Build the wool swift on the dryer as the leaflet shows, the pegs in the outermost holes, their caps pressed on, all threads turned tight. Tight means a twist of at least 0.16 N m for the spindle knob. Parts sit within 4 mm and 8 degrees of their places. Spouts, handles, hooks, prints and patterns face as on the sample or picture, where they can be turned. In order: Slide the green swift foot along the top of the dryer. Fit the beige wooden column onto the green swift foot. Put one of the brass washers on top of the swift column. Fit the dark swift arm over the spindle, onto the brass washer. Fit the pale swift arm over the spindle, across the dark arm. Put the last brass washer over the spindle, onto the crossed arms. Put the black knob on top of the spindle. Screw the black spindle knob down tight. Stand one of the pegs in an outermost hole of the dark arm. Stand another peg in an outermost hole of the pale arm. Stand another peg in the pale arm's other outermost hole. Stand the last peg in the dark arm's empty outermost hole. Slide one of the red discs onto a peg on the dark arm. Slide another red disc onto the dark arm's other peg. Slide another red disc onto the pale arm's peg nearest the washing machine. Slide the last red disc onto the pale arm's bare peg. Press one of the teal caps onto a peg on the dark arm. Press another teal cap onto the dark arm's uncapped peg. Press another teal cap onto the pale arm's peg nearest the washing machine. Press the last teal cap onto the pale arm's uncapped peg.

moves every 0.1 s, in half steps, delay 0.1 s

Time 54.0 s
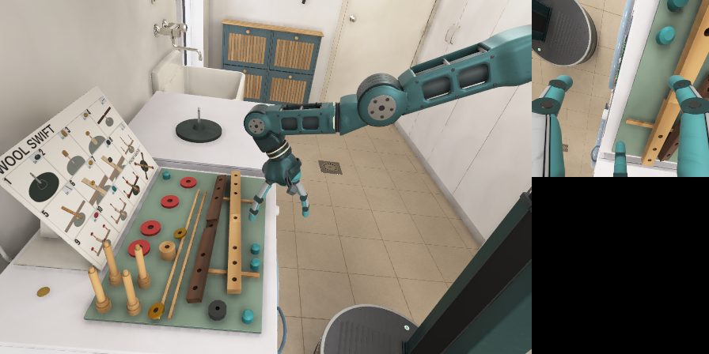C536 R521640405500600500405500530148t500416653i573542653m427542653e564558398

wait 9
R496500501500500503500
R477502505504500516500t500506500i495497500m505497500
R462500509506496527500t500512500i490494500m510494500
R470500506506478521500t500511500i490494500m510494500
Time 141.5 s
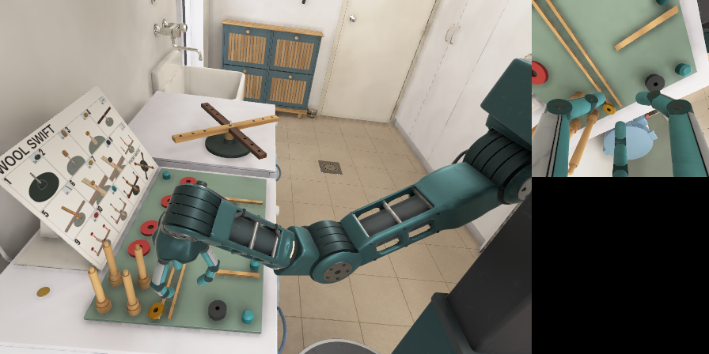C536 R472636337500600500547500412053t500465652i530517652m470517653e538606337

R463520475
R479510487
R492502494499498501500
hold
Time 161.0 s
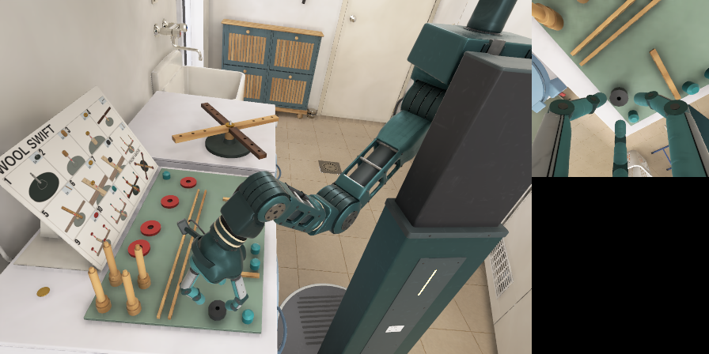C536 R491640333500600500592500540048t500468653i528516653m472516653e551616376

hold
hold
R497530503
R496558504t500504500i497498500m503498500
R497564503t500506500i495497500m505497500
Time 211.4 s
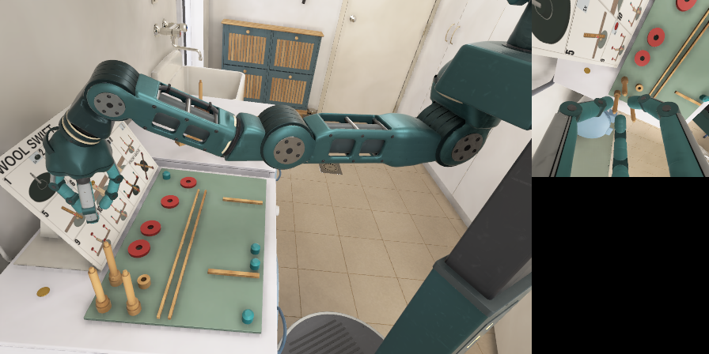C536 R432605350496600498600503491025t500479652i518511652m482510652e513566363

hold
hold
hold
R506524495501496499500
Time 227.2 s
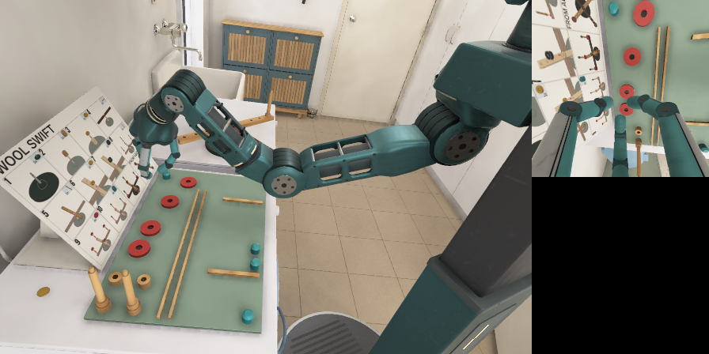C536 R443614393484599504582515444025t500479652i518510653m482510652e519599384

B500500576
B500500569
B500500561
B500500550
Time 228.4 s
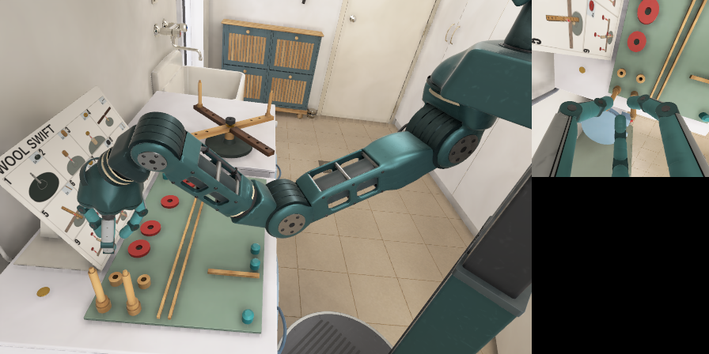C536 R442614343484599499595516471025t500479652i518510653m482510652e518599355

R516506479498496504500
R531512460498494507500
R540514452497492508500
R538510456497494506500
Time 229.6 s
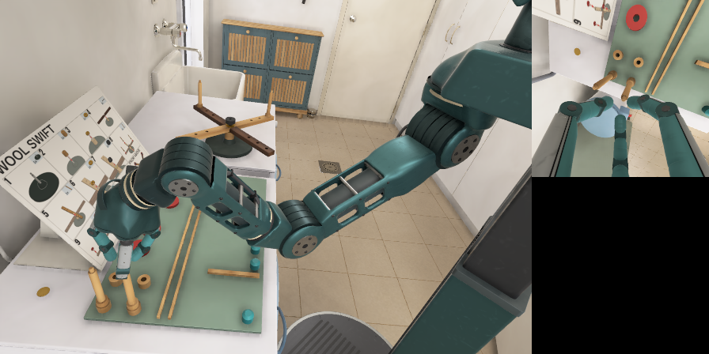C536 R450617332478598496595520476025t500479652i518510653m482510652e524608350

R500562500
R500566500t500502500i497499500m502499500
R500554500t500504500i496497500m504498500
R500536500t500504500
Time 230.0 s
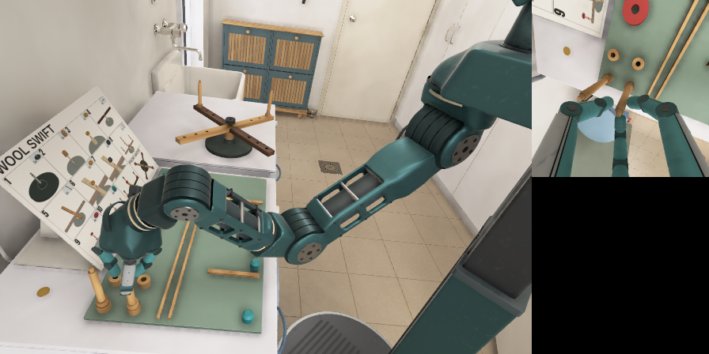C536 R450629332479598496595520476023t500480652i517510653m483510652e528614352

R500518500t500504500i495497500m504498500
Rt500504500i495497500m504498500
Rt500504500i495497500m504498500
Rt500504500i495497499m504498500
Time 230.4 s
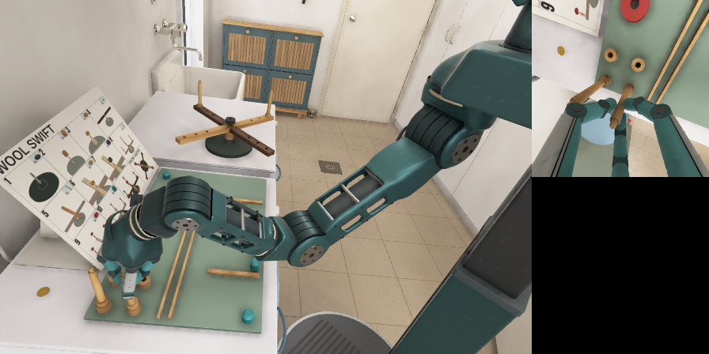C536 R449633332478598496595520476012t500485652i511507653m487508653e529616352

Rt500506497i491495495m508495496
Rt500518489i476486482m523487483
Rt500529480i465480467m535480468
Rt500531478i463478463m537479465
R500496500
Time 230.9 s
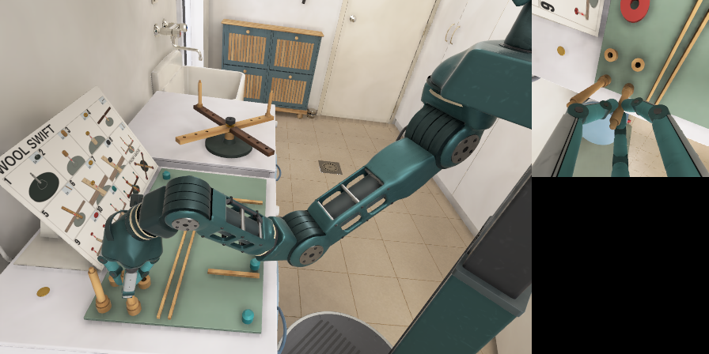C536 R449633332478598496595520476007t500488651i509505652m489506652e529616352

R500480500t500529479
R497462506i464479465
R482452531501506501500
R466456560501510501500
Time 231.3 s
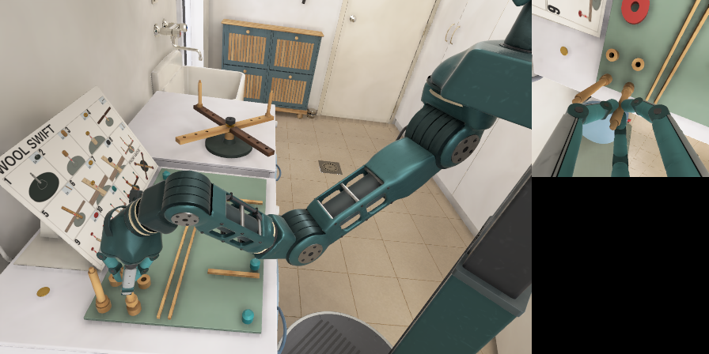C536 R449629333478598496595520476007t500488651i509505652m489506651e528614352

R452470586501514499500
R450482599501514499500
R453486605501516499500t500524484i468482472m532482473
R457486606500516500500t500520488i472484478m527484479
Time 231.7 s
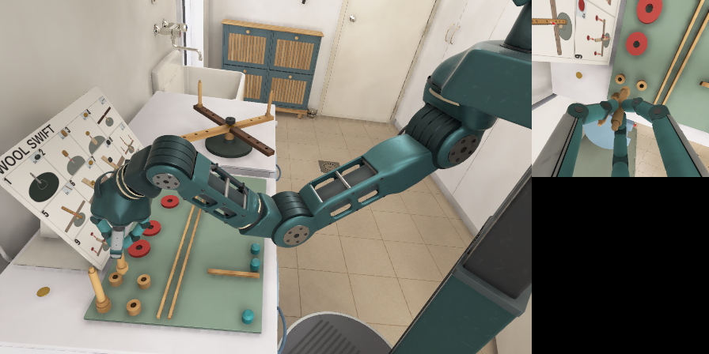C536 R441622348479598499593520468006t500488651i509505652m489506651e521608358

R463486609500516500500
R468488609501514499500
R472488611501516499500
R477486612500516500500
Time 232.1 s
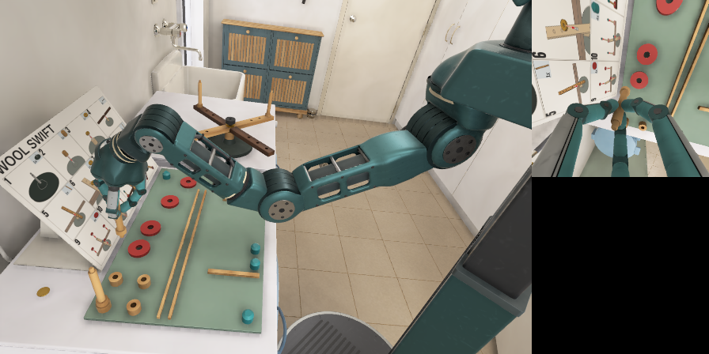C536 R433620370480598501589519458007t500488651i509505652m489506651e516602369

R484488614500516500500
R486486614501514499500
R492488614501514499500
R496486613500516500500
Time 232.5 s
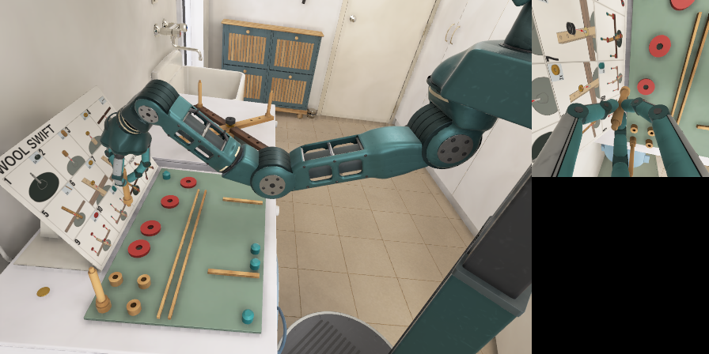C536 R429617394481598504584518449007t500488651i509505652m489506651e513596381

R502486616500516500500
R506486615500516500500
R512486615500516500500
R518488612500514500500
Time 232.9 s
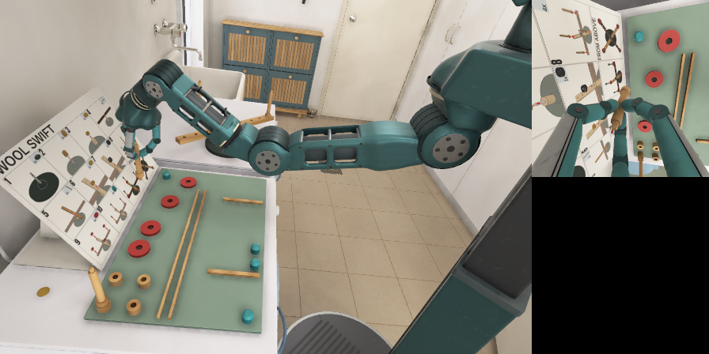C536 R429614417482598505578518440007t500488651i509505652m489506651e512590394

R520486612500514500500
R525488611499516499500
R529486610499516499500
R535486610500516500500
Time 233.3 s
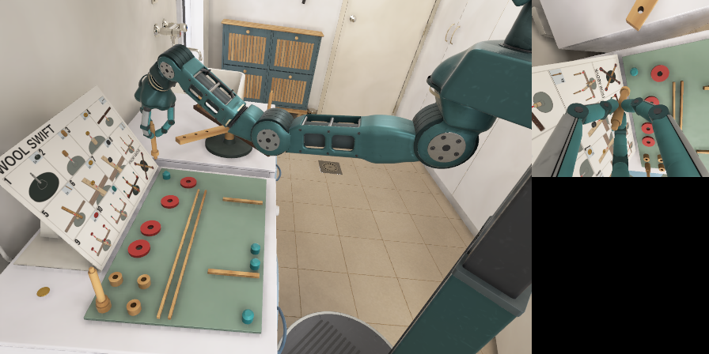C536 R433612441483598506571516432007t500488651i509505652m489506651e513584406

R540486607500516500500
R542488603500514500500
R538490588500512500500
R532492566500510500500
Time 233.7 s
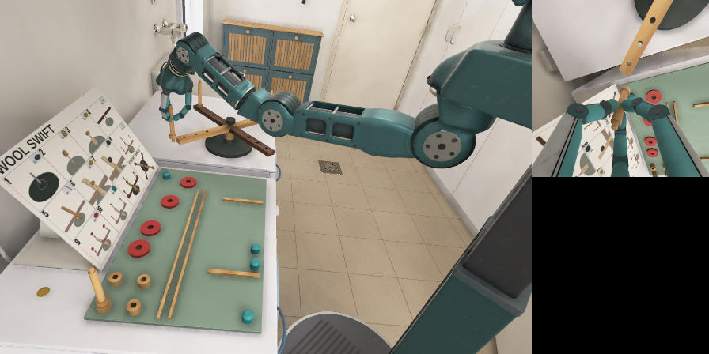C536 R441609463484599507563516424007t500488651i509505652m489506651e517579417

R519494535
hold
hold
R499500499
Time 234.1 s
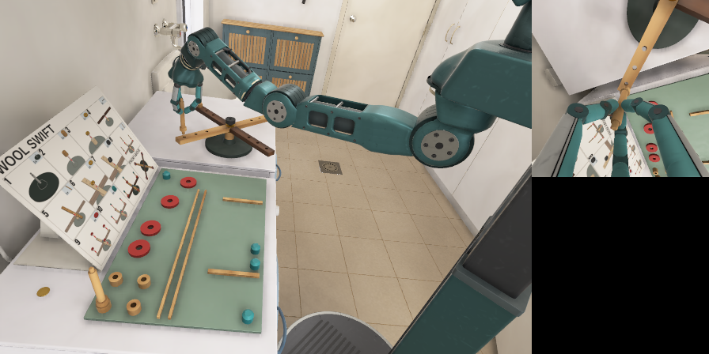C536 R446608472485599508560516421007t500488651i509505652m489506651e519577422

hold
R503502509499500501500
R505506514496500501500
R504512513
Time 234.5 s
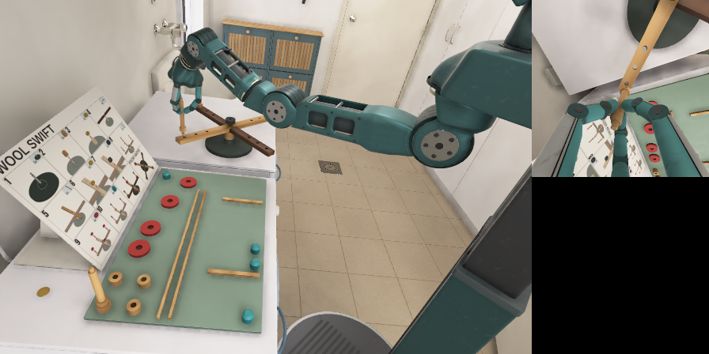C536 R446608472485598508560516421007t500488651i509505652m489506651e519576422

R501518504
R500522500
R500526500
R499534499
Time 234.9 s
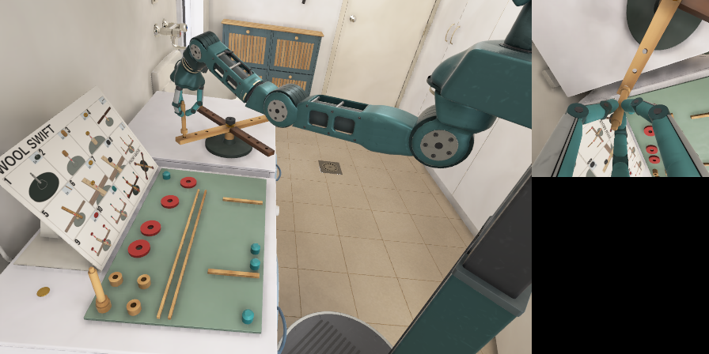C536 R446612473484599506560514421007t500488651i509505652m489506651e520577423

R499544499
R496542496
R493538493
R495538494t500524485i469483474m531482474
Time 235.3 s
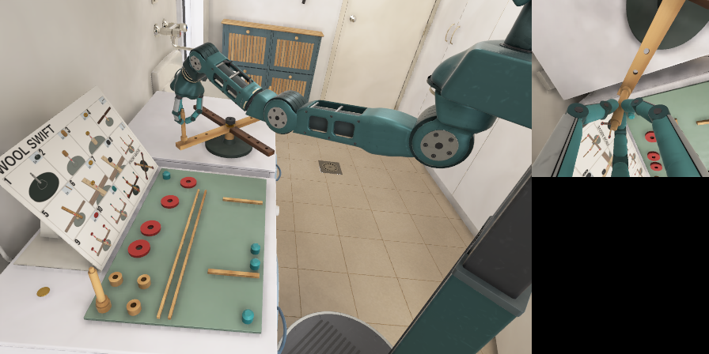C536 R446619473484598507560515421007t500488651i509505652m489506651e520581423

R496536496t500526482i466481469m534480469
R499530499t500529480i463480465m537479465
Ri464480466
R500516500i464480466
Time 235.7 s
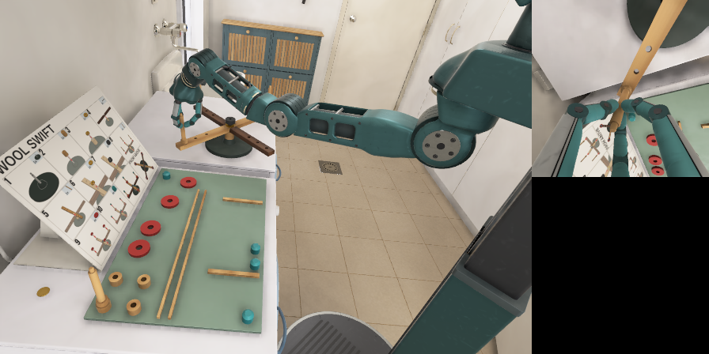C536 R445621473483598507559516421006t500488651i509505651m489506651e520583422

R500504500i464480466
R497502500
hold
hold
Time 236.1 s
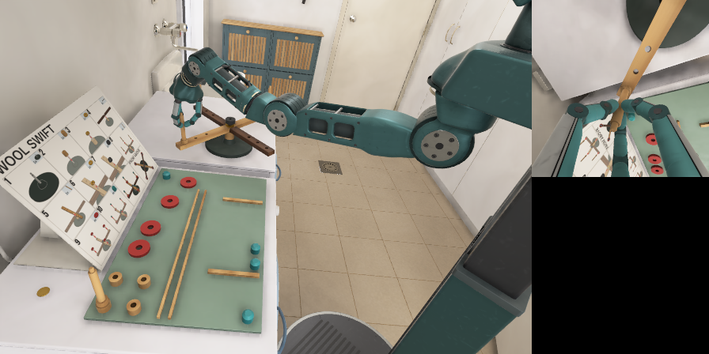C536 R445621473484599507560515421006t500488651i509505651m489506651e520582422

R500504497
R500502500
R503492503
R507482504t500522486i471484477m530483476
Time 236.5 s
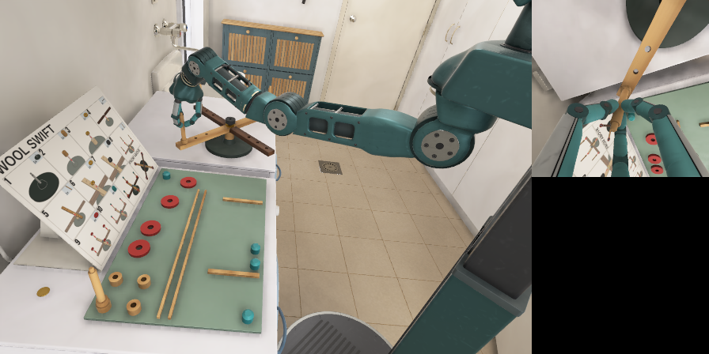C536 R445621473484599507560515421006t500488651i509505651m489506651e520582422

R504482504t500508496i489494494m511493494
R503490503t500499500i501500500m500500501
R500496500t500499500m499500500
Rt500499499i501500499m499501499
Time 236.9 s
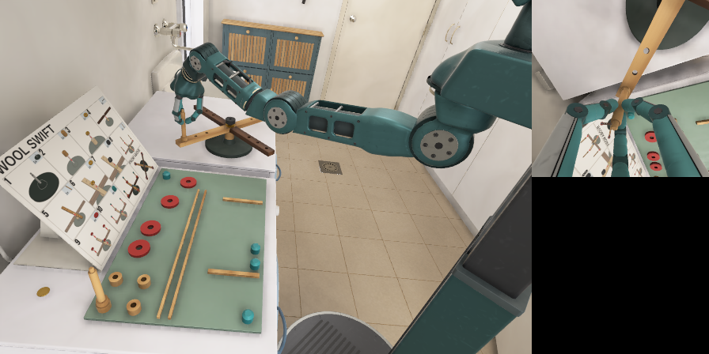C536 R446618473484599506560515421009t500487651i510506652m488507652e520581423

Rt500499499i501501499m499501499
Rt500495500i505503500m496502500
Rt500493501i507504500m495503500
Rt500495501
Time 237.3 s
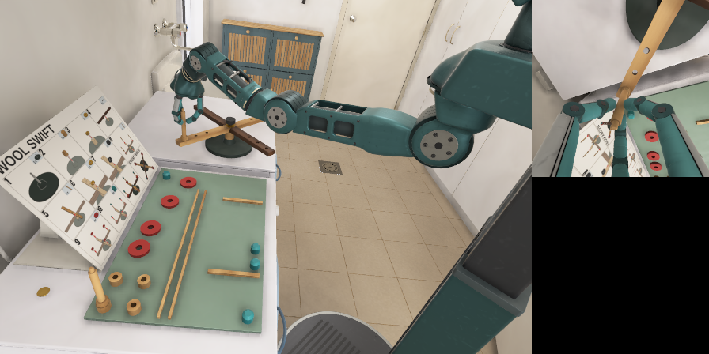C536 R446618473484599506560514421017t500482651i514508652m485509652e520581423

Ri503502501m498501501
R501494501m499501501
R501468501
R499440496
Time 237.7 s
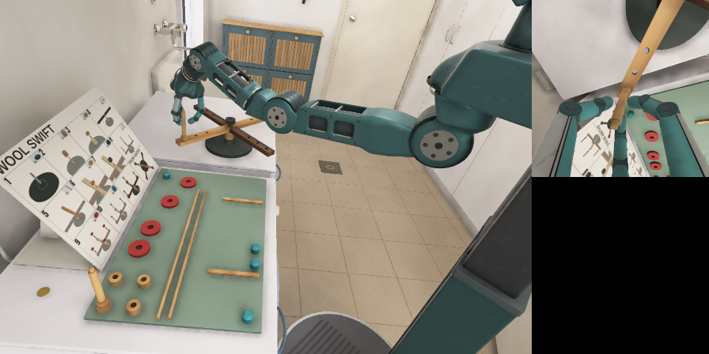C536 R446617473484599506560514421026t500479652i518511653m482511653e520581423

R484432468500496500500
R469444438499490499500
R456468412499484496500
R452486399499482496500
